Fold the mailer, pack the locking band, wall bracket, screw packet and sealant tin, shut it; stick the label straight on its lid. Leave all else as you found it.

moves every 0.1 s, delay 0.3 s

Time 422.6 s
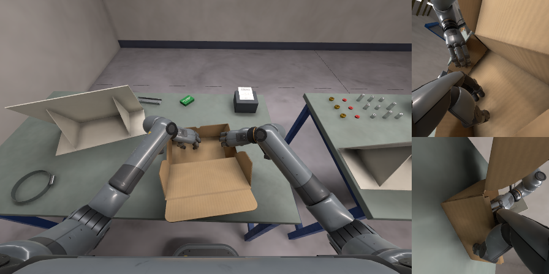C552 R527653363485579560402495483023t517530622i526572625m506567625r486565621e587614259 L479660360499598522401502487031t516477624i526430625m506430625r485430621e426616267 E500552

R498515501499498502500t501499500i500501500
R499513501499498503500t501500500m500499500
R499513501499498503500
R499514501499498502500t502507499i500498500 Li501492501
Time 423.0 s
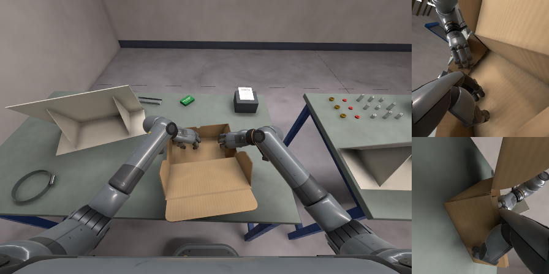C552 R526657364483578560402493481030t516524623i526574624m506567624r486565621e586614259 L479660360499598522401502487031t516477624i526430625m506430625r485430621e426616267 E500552

R500515501499498502500t501511498i500496499m500497499
R500515501t502515497i500495499m500496499 Li501492500
Rt502514498
Rt502513498i500498500
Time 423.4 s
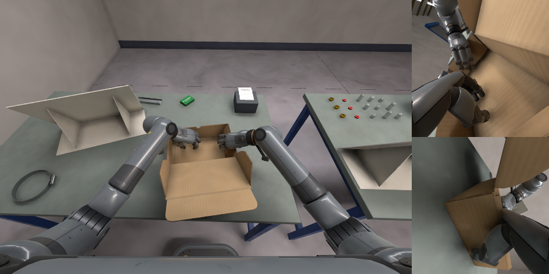C552 R525657364480579558403490480031t516521623i526572624m506566624r486565621e585614261 L479660361499597522401502486031t516477624i526430625m506430625r485430621e426616268 E500552

Rt502511498i500499500m500498499 Li501493501
Rt502510499i500500501m500499500 Lt501500500
R500515501t503513498i500499500m500498500
R499516501t503519496i500495499m500496499
R498518501t503521495i500494498m500495498 Li501494502
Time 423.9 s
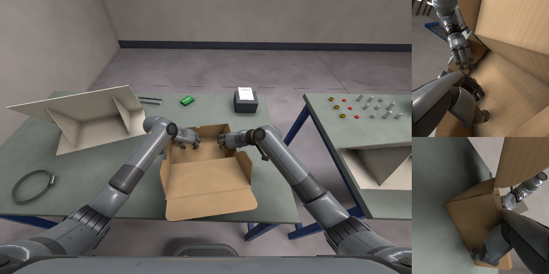C552 R525658364481579558402490480030t515522623i526571624m506565624r486565621e585614261 L479661361499597522401502486031t516477624i526429624m506430625r485430621e426616268 E500552

Lt500497500i500497501m500501500
R498518501501498502500 Lt500493499i500502500m500502500
R498518501502499501500 Lt499500500i500501500m500501500
R498518501502500499500 Lt500502500m500499500
R499518500502501498500
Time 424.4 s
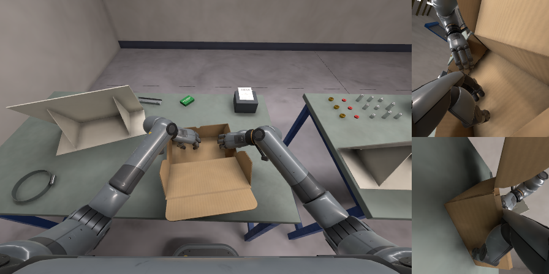C552 R525658364481579558402491481027t515523623i525568623m506564624r486565621e585614262 L479661361499597522401502486030t517475624i526429625m506430625r485430621e426616268 E500552

R500518500502502497500 Lm500499500
R500518501502503497500 Li500498501
R500517500503503497500 Lt500501500
R499517500503503496500i500498500
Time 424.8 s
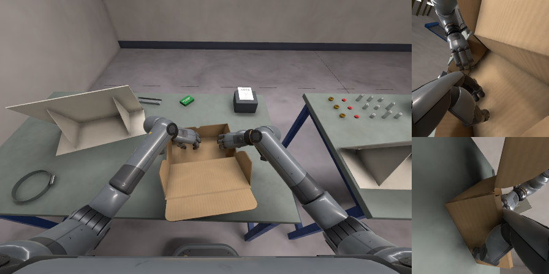C552 R525658364487580559401496484023t514526623i525567623m506563623r486565621e584615261 L479661361499597522401502487029t517476623i526431624m506430625r485430621e426616268 E500552

R499517500502502496500t505517496i500496500m500495500r500498500 Li500498501
R499516500502501499500
hold
Rm500497499
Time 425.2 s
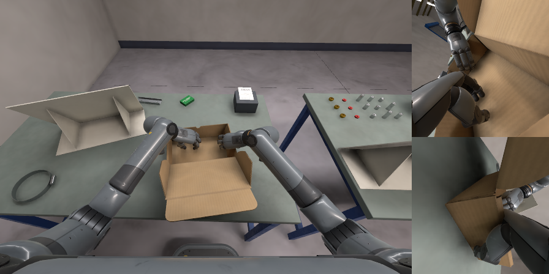C552 R526659364497580560401503490019t513529622i525566623m506562623r486565621e583615260 L479661361499598522401502487030t517476623i526431624m506430625r485430621e426616268 E500552

Li500497501
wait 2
R498517500t505520494i500496499m500496499
R498518500t507531487i499489496m500492497
R498519500t507533486i499488496m500491497
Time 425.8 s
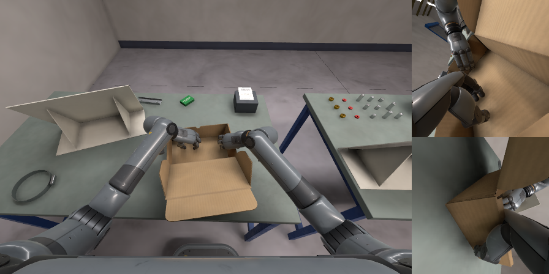C552 R526659364497580560401504490016t513530622i525564623m506561623r486563621e583616259 L479660361499598522401502487030t517476623i526431625m506430625r485430621e426616268 E500552

R498519500t508535485i499487496m500490497r500497500
R498519499502499501500i499489496m500491497 Li500497501
R498519500502499501500
hold
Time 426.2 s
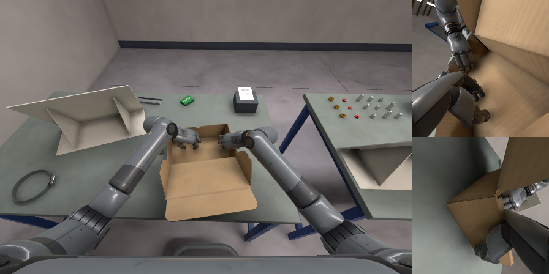C552 R527659365499580560400505492010t512532622i525559622m506558623r486562621e583616260 L479661361499597522401502487030t517476623i526431625m506430625r485430621e426616268 E500552

R497519499502498501500 Li500496501
hold
R497519500
hold
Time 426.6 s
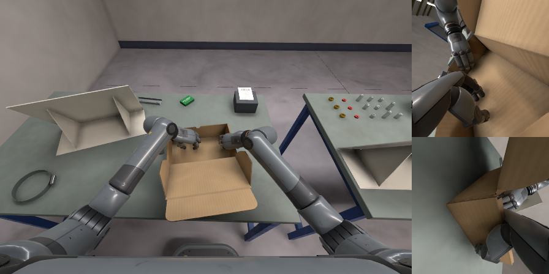C552 R527659365502580560400507493007t512534621i524557622m506557623r486560621e583616259 L479660361499597522401502487030t517476623i526431625m506430625r485430621e426616268 E500552

hold
R497517499502495505500t508526489i500496498m500495497
R497515499501493508500t507519494i500499500m500497499
R497515500501492510500t506516495i500502500m500498499
R497515500501491511500t506515496i500504501m500499500 Li500496501
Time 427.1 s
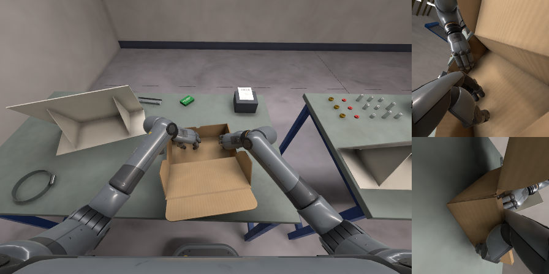C552 R527659365501580560400507493007t512534621i524557621m506557623r486560621e583616260 L479660361499597522401502487030t517476623i526431625m506430625r485430621e426616268 E500552

R497516500501490511500t505515496i500504501m500500499
R498516501501490511500t505516497i500503501m500500499
R498517501500492509500t505517497i500502501m500499500 Li500496500
R499518501500493507500t504518497i500502501m500499500
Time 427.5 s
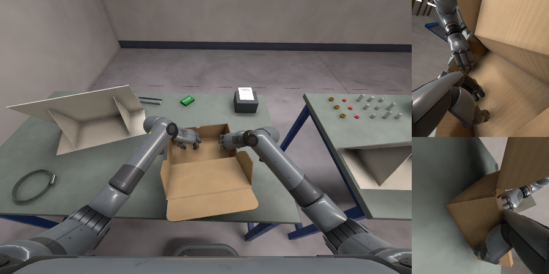C552 R526659365490580559401497486016t513526623i525560622m506558623r486560621e585614261 L479660361499598522401502487030t517476623i526430625m506430625r485430621e426616268 E500552

Rt504518497
L500509502i500497501
R501519501501495505500
Ri500501500
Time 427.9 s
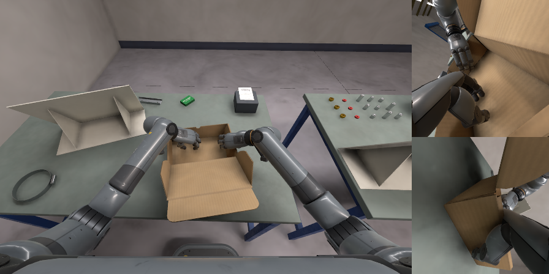C552 R525658364483579558402492482024t514521624i525563624m506559624r486560621e586614262 L479661361499598522401502487031t517476623i526429624m506430625r485430621e426616268 E500552

R500519501t504519497 L499509502i500497501
Rt504522495i500499499m500498499
Rt506534489i499492497m500494497
R501519501t508546482i499485495m500491496
R501520501501497503500i499487495
R500520500501498501500t508544482
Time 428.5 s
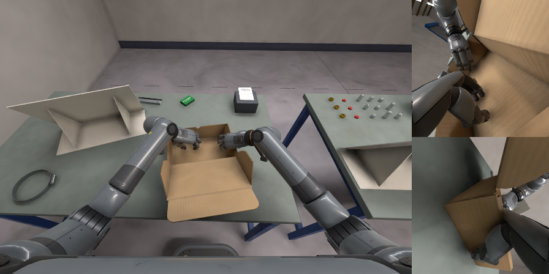C552 R524658364482579558402492482024t514521624i525563623m506559624r486560621e586614262 L479661361499598522401502487030t517476623i526430624m506430625r485430621e426616268 E500552

R500520500501499501500t507542482i500495498 L499509504
R500520499501499502500
R499520499501498501500 L498509504
R499520499502498500500
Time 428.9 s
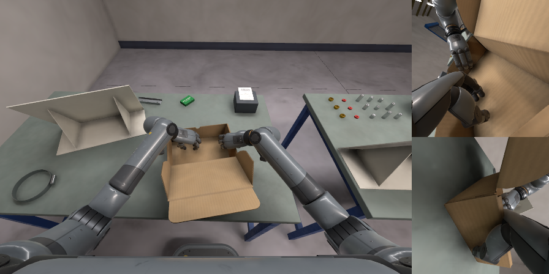C552 R526659365490580560401498486009t514527623i524553620m506553621r486560621e585614261 L479661360499598522401502487030t517476623i526431624m506430625r485430621e426616268 E500552

R499520499502499500500t508535484 Li500495502
R499520499502499500500
R498520499502498501500 Li500494502
R498520499
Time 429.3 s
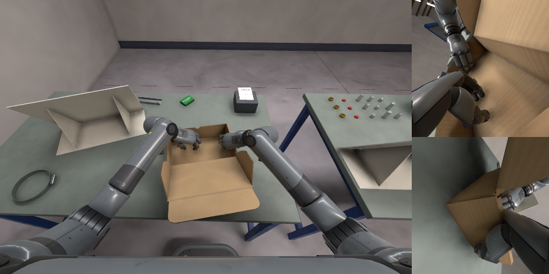C552 R526659365498580560400504491004t513533622i524553620m506553621r486560621e584615261 L479661360499598522401502487030t517476623i526431624m506430625r485430621e426616268 E500552

hold
Li501493501
hold
hold
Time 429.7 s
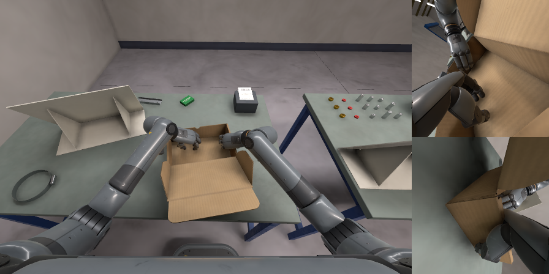C552 R527659365499580560400505492004t513534622i524553620m506554621r486560621e584615261 L479660360499598522401502487030t517476623i525431625m506430625r485430621e425616268 E500552

Rt507526489i500499500m500498500
R498520499502498501500t506519493i500504501m500500501 Li501493501
R498521499502498500500t506515495i501506502m500501501
R498521499502498499500t505512497i501507502m500502501
R498521499502498499500t505510498i501506502
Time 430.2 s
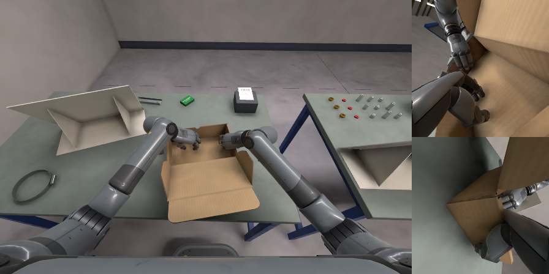C552 R527659365499580560400505492004t513533622i524554620m506554622r486560621e584615261 L479660360499598522401502487030t517476623i526431625m506430625r485430621e426616268 E500552

R498521499502499498500t505508498
R498521499503499498500t505507498i500503501m500501500 Li501493501
R498521499503499497500
R498521499502500497500t504506499i500503501
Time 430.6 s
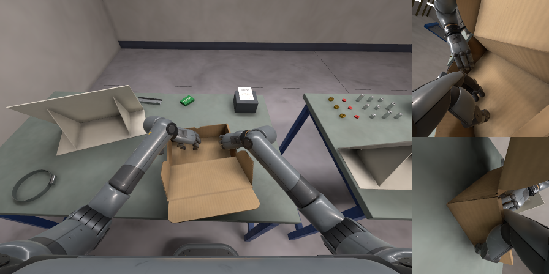C552 R527660365501580560401509491010t513533622i525561622m506557623r486560621e584615261 L479661360499598522401502487030t517476623i526430625m506430625r485430621e425616268 E500552

R498522499502500497500t503505499i500503501m500501501
R498522499502501497500 Li501492501
hold
Ri500504501 Li501492502
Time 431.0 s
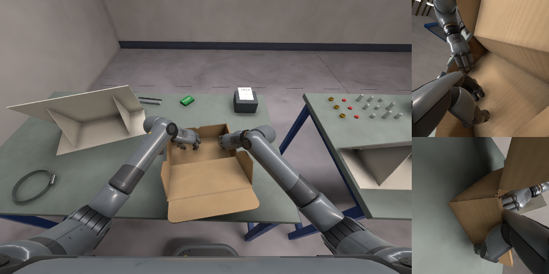C552 R527660365502579561401511489011t515532622i525561622m506557623r486560621e584615262 L479661360499598522401502487030t517476623i526431624m506430625r485430621e425616268 E500552

Rt502505499
Rt503509498i500502501m500499499
R499521499t504520493i500495499m500496498
Rt506532485i499488496m500492496
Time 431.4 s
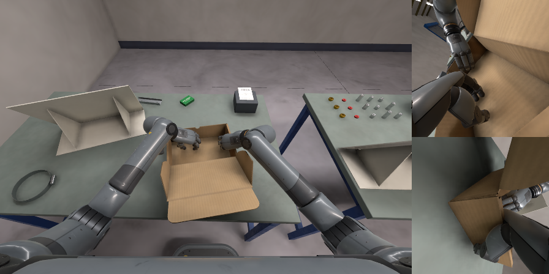C552 R527660365502579561401511489011t515532622i525562622m506558624r486560621e584615262 L479661360499598522401502487030t517476623i526430624m506430625r485430621e425616268 E500552

R500521499t506532485
hold
Li501491501
hold
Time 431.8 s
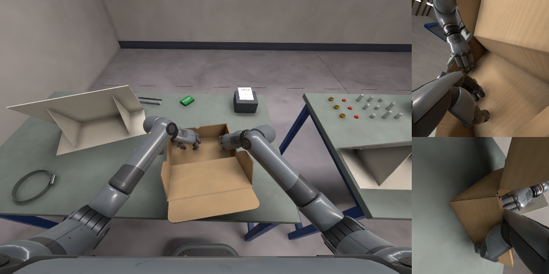C552 R527660365504579561401513490004t515536621i524556621m506556623r486560621e584615262 L479660360499598522401502487030t517476623i526430625m506430625r485430621e426616268 E500552

hold
Rt505524490i500496499m500495498
R498521499t505518493i500499500m500497499
R498521500504500500500t504514495i500502501m500498499 Li501492502
R498520500505500500500t504511496i500503501m500499500
R498520500505500499500t503509497i500503501m500499500
R498521501506500499500t503508498i500503501
R498521501507500500500t502507498i500504501m500499500
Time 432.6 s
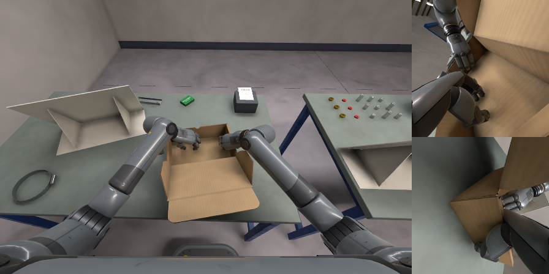C552 R527660365504579562401513490006t515535622i525558622m506557623r486560621e584615261 L479661360499598522401502487030t517476623i526430625m506430625r485430621e425616268 E500552

R498521501t502507498
R498521501506501499500t501506499m500500499
Ri500502501
Li501491501
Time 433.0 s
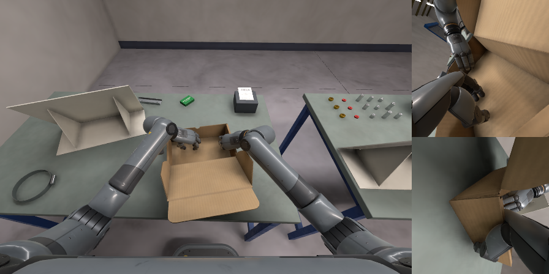C552 R527659366504577564402514490008t517535622i525561623m506558623r486560621e584615261 L479660360499598522401502487030t517476623i526430625m506430625r485430621e425616269 E500552

Rt501505498
Ri500502500
hold
Rm500500501 L499506504
L501490504
R499522500 L504471504
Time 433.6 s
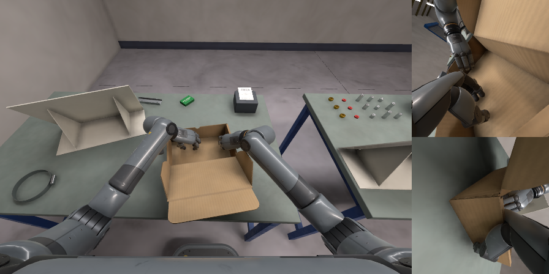C552 R527659366504577564402514489009t518534622i525562623m506558623r486560621e584615261 L479661360499598522401502487030t517476623i526430625m506430625r485430621e425616268 E500552

Rt500505499 L511458506i500503499
L517458507501500501500i499507499
L524461510i499507499
L529466514500500500500
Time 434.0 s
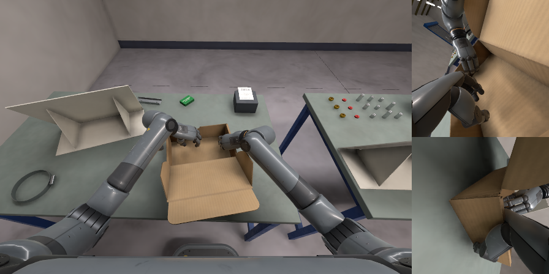C552 R527659365504577564402514490010t518534622i525562623m506558624r486560621e584615260 L481649361498598522401501487034t517476623i526423626m506430625r485430621e425614270 E500552

L535475519501500500500i500502500
L540486523502499500500e528489524
L543497526503499500500e525486524
L543506525503499500500e514480527
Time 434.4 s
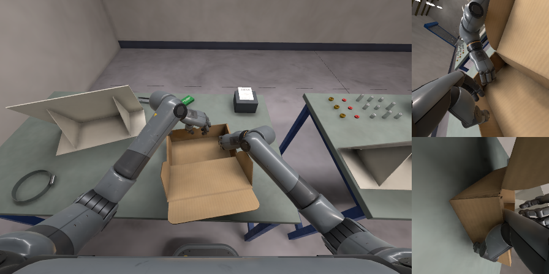C552 R527659365504577564402514490010t517534622i525562623m506558624r486560621e584615260 L494633365497597524401501487031t517476623i526429625m506430625r485430621e431610280 E500552

L540510522503499501500e508478526
L535509517503499500500e508481521
L521506510e505489510
L506504505501500499500
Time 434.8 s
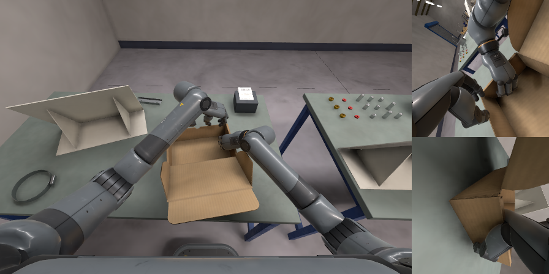C552 R527659365504577564402514490010t517534622i525562623m506558624r486560621e584615260 L512633375496596527401500485030t517476623i526430625m506430625r485430621e439602292 E500552

hold
hold
L499503504500500500500
hold
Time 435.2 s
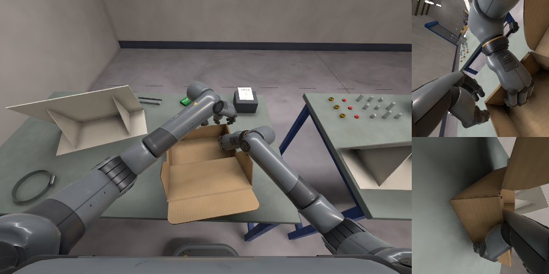C552 R527659365504577564402514490010t517534622i525562623m506558624r486560621e584615260 L518634377496595530401501485030t517476623i526430625m506430625r485430621e440599294 E500552

L498507504
L497514503
L497517503
L498515503
L499512503
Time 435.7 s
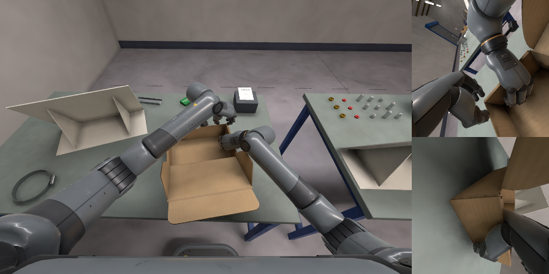C552 R527659365504577564402514490010t517534622i525562623m506558624r486560621e584615260 L517636377496595530401501485030t517476623i526430625m506430625r485430621e440600294 E500552

L499511503
L499510503
L499510503
Li500496500
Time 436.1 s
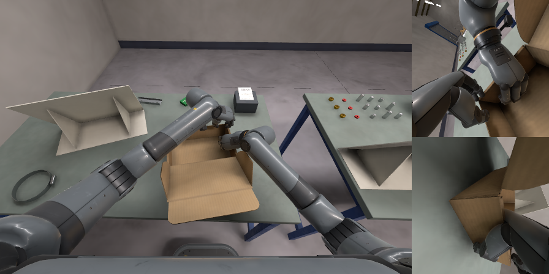C552 R527659365504577564402514490010t517534622i525562623m506558624r486560621e584615260 L517640377496595530401501485029t517476623i525432624m506430625r485430621e440601293 E500552

L500507503i500495501
Li501494501
Li501493501
Li501492501
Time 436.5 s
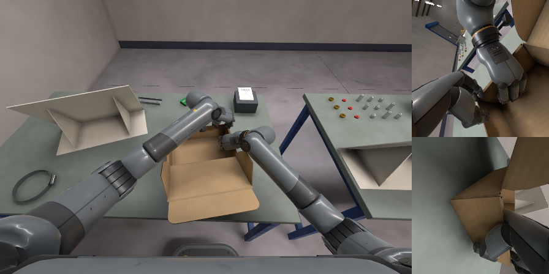C552 R527659366504577564402514489010t517534622i525562622m506558624r486560621e584615260 L517641377497595530401501485028t517476623i525434624m506430625r485430621e440601293 E500552

L500507503500500501500i501492502
L501508502502500501500i501491502
L502509502503500501500
L503511502504500501500i501490502
Ri500502501 L503511502503500501500i501489502
